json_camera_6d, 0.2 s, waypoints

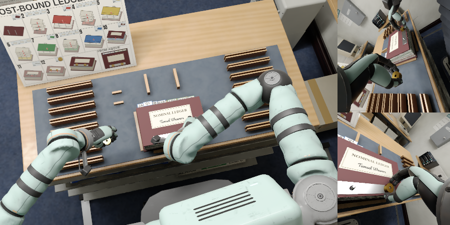R 61 62 1071, -1 33 95, 44 -85 30, 31, tips 13 18 105, 20 61 106, 5 61 105. L -191 90 1034, -1 32 95, -74 63 -22, 17, tips 13 -24 104, 20 -52 105, 5 -54 105. Base. Camera 1132, 1 -33 -95
{"right": {"position": [0.061, 0.062, 1.071], "rotation": [-0.899, -0.417, 0.135, 0.438, -0.848, 0.298], "gripper": 0.031, "thumb": [0.013, 0.018, 0.105], "index": [0.020, 0.061, 0.106], "middle": [0.005, 0.061, 0.105]}, "left": {"position": [-0.191, 0.090, 1.034], "rotation": [0.670, 0.704, -0.235, -0.742, 0.632, -0.224], "gripper": 0.017, "thumb": [0.013, -0.024, 0.104], "index": [0.020, -0.052, 0.105], "middle": [0.005, -0.054, 0.105]}, "base": [0.000, 0.000, 0.000]}

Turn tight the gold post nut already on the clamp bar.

{"right": {"position": [0.060, 0.062, 1.071], "rotation": [-0.897, -0.421, 0.135, 0.443, -0.846, 0.297], "gripper": 0.031, "thumb": [0.013, 0.018, 0.105], "index": [0.021, 0.062, 0.106], "middle": [0.005, 0.061, 0.105]}, "left": {"position": [-0.192, 0.090, 1.034], "rotation": [0.670, 0.704, -0.235, -0.742, 0.632, -0.224], "gripper": 0.002, "thumb": [0.013, -0.034, 0.102], "index": [0.020, -0.049, 0.104], "middle": [0.005, -0.048, 0.103]}, "base": [0.000, 0.000, 0.000]}
